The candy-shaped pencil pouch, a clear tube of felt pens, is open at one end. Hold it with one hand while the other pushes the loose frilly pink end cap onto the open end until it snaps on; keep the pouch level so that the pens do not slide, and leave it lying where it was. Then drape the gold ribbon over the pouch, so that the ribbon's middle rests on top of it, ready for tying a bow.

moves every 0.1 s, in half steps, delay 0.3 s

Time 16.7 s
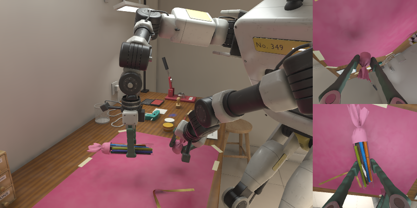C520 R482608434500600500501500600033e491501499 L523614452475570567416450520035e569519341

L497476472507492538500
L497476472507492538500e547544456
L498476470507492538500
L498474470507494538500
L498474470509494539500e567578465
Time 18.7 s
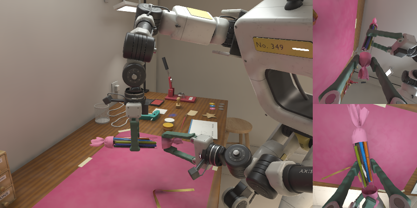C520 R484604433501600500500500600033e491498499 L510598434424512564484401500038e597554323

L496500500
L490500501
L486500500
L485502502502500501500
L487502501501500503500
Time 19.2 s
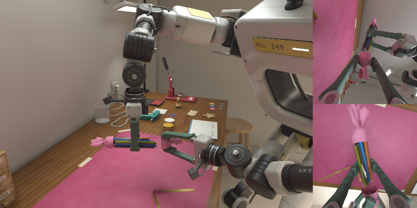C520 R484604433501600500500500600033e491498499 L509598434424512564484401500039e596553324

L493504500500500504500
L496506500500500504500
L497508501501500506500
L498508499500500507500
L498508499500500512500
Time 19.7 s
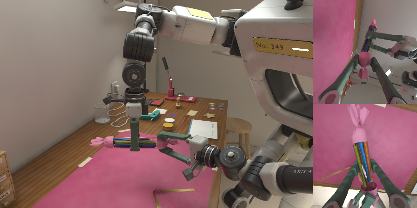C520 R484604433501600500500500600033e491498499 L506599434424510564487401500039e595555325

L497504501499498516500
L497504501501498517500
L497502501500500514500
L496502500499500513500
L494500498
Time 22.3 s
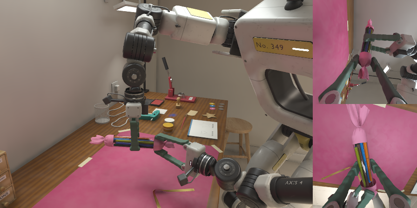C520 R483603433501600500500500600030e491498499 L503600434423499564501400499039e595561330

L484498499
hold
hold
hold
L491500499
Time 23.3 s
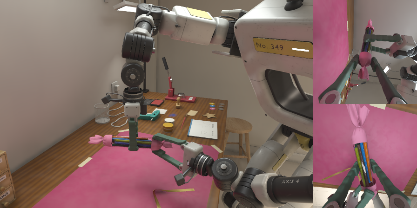C520 R483603433500600500500500600030e491498499 L501600434424499565501400499039e594561330

hold
hold
hold
L501502503500500500524
L499500502
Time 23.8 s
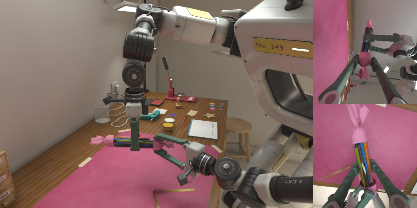C520 R484603433501600500500500600030e491498499 L503600434423499564501400499039e595561330

hold
hold
hold
hold
Le514510497
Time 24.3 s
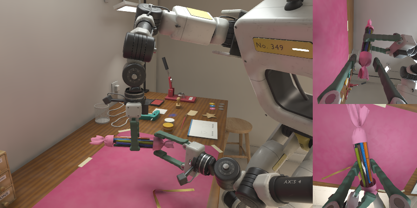C520 R484603433501600500500500600030e491498499 L502600434423499564501400499063e595561330

Le531526496
Le538534496
Le539534499
Le539534501
Le538534503
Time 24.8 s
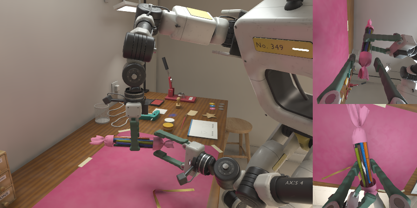C520 R484603433501600500500500600030e491498499 L502600434423499564501400499063e600566330

Le537534505
Le537534509
Le536534511
Le536534514
Le534532517
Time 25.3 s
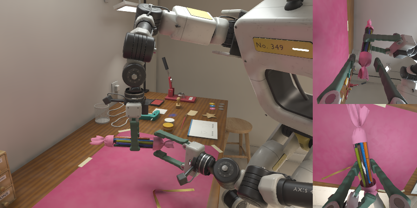C520 R484603433501600500500500600030e491498499 L502600434423499564501400499063e610575331

Le533532519
Le532532520
Le533532523
Le531530527
R500500500500500500510 L504500498e526524519
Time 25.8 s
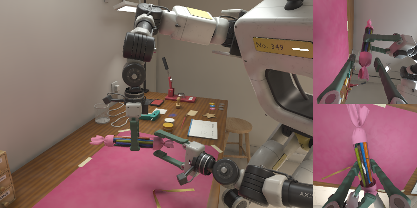C520 R484604433501600500500500600030e491498499 L502600434423499564501400499063e619584336

L511500490e522510502
L523502482e526498486
L536500469e537492471
R500500500500500500490 L548502462497502501500
L552502459493506503500
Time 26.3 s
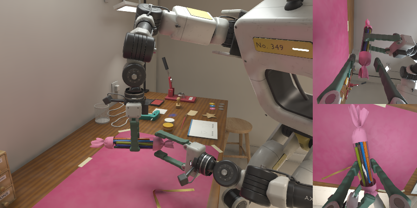C520 R484603433501600500500500600040e491498499 L504600433423499564501400499063e626588338

R498504499 L546504465485516505500
R494514501 L534510477474526507500
R487532506 L522514488465534511500
R479550510498502499500 L515518495456542513500
R472566511 L511518498452546512500
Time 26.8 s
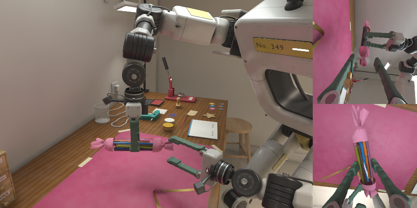C520 R483604433501600500500500600039e491499499 L516601424428503570504400508063e633580326

R466574512500502500500 L510518499449548513500
R469574511500502500500 L512518500449548513500
R477564509500502500500 L511520498449548513500
R484552506 L511520498449548513500
R492540505499502502500e502520494 L511518498449548513500
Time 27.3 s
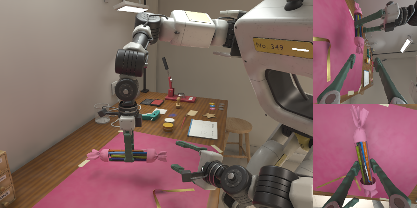C520 R477620436502600500501500600034e491511498 L520605423457528586525413542063e615561317

R497530501 L510518495449548513500
R500524500 L509518494449546513500
R500518500 L509518494449546513500
R500512500 L509518494448546514500
R499510502 L510518492448548514500e417412568
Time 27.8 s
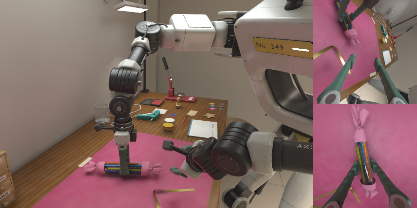C520 R474632437502600500503500600034e491517497 L523611422488563577557442557063e590539321

L508518491449546513500
R500508504 L505516492449546513500
L507516493449546513500
L504514493451544514500
L504514493456540513500
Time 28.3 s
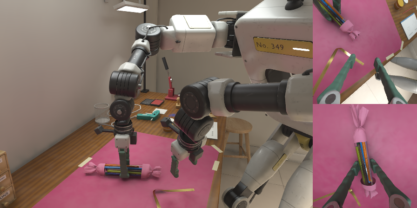C520 R474633436502600499502501600033e491518497 L526615419503591542586476545063e570518339

L504510493466532509500
L503506495477520507500
L501504498486510503500
L500502500494504501500
hold
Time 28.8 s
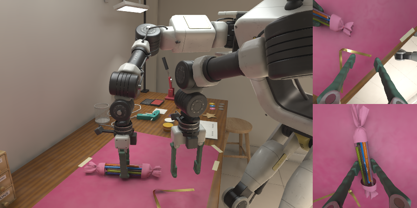C520 R474634437502600499503501600033e491518496 L527619417501600504599498516063e559508360

hold
hold
R499504502501500498537 L500506500500500500473
L500514500e500520496
L500524500e500524500
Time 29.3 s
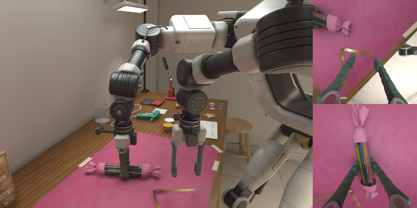C520 R474634437502600499503501600033e491518497 L527619417500600500599500513063e559507362

L500530500e500526500
R501496498 L500534500
R504498500 L503542499e501538498
R498486499 L498534499e502532501
R500480500 L501532498
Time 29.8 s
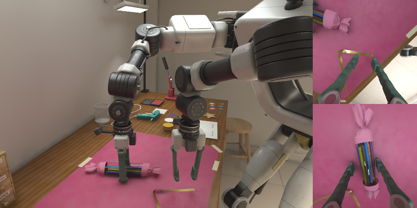C520 R474635437502600500503500600070e491519496 L527626417500600500599500513036e559514362

R500462500 L500524500
R500452500 L502520501
R500456500 L500516500
R499472502 L500514500
R500486500 L500510500
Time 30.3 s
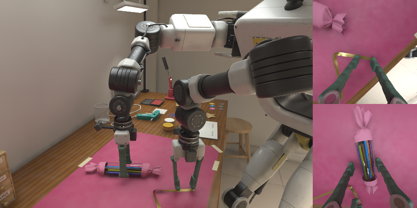C520 R474627437502600500503500600070e491513498 L527633417500600500599500513036e559520362

L500506500
L500504500
hold
hold
R492492516499502502500 L500504500500500500464
R484478540500504504500 L500506500
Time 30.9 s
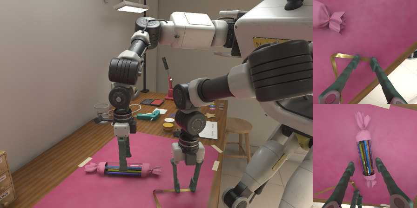C520 R474623437502600500503500600070e491511499 L527635417500600500599500513036e559521363

R472462567497508505500 L499508502
R464450586496510507500e490458598 L500510500
R462446597496510507500
R461444598496510507500
R461444598496512507500
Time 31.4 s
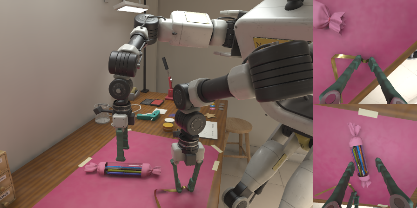C520 R469616450498600498508502600070e488505514 L527636417500600500599500513011e559522363

R460442596497512508500
R460444596497510508500e521468597
R463448592497510508500e526470590
R472458574497510505500 L500494500
R479470551498506503500 L500482500
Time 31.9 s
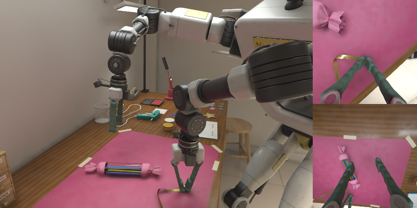C520 R458600476490599494517507598070e492497543 L527636417500600500599500513001e559522363

R488486526 L501464498
L499452497
L500458500
L500470500
L500484500
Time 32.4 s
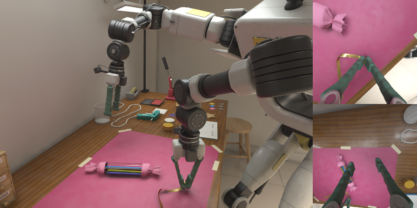C520 R454593488487599493522510597070e496494554 L527629417499600500599501513001e559517362

hold
R500500500
hold
hold
hold
hold
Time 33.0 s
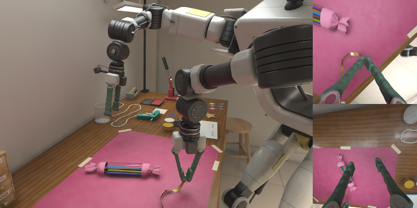C520 R454594488487599493522510597070e495494554 L527625417500600500599500513001e559515361

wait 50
L489494498501500503500
L478484493500500507500
L460468489500500514500
L445454486500500522500
L429444481501500529500
L418438476501500532500
L413434476500500531500
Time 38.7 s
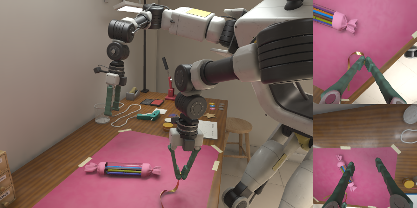C520 R454594488487599493522510597070e495494554 L519619415490599500599510513001e560510358

L410432474501500529500
L407432474502500527500
L405434470500500526500
L402434471500500526500
L403434474500500526500e505472496
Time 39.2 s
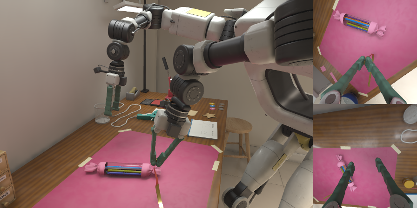C520 R454594488487599493522510597070e495494554 L496602408464593501592536514001e563501353

L404434472500500526500
L404434472500500526500
L405434470500500526500
L405434470502500527500
L409438475502500527500
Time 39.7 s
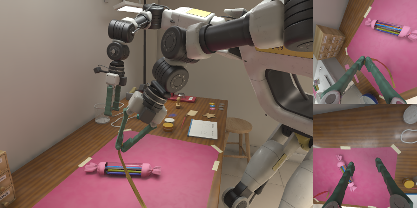C520 R454594488487599493522510597070e495494554 L470584401444583501582556514001e564495352

L419446482501500524500
L445470501503502518500
L473498521505502515500
L506530542506502509500
L532554558508504503500
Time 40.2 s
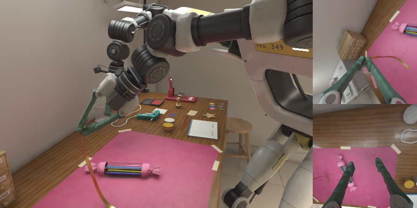C520 R454594488487599493522510597070e495494554 L448569396428569502569571514001e564495353

L544564568510504499500
L548568571510504499500
L549568572511506498500
L548568571511506498500
L548568571509504496500
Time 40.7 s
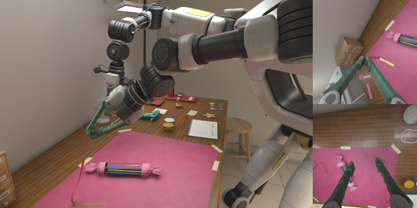C520 R454594488487599493522510597070e495494554 L455582411426567509567572518001e562504353

L548568571508504498500
L547566572508506498500
L543566570511506498500
L535562572511504498500
L527558574510504499500
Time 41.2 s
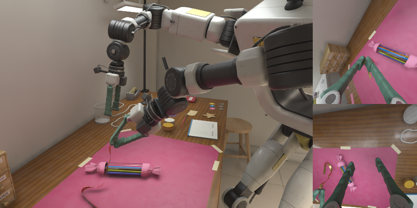C520 R454594488487599493522510597070e495494554 L468600430428567518570569521001e561516356

L514552578508504498500
L504548579508504498500
L499544575508504498500
L500542571508504498500
L499540561507504500500
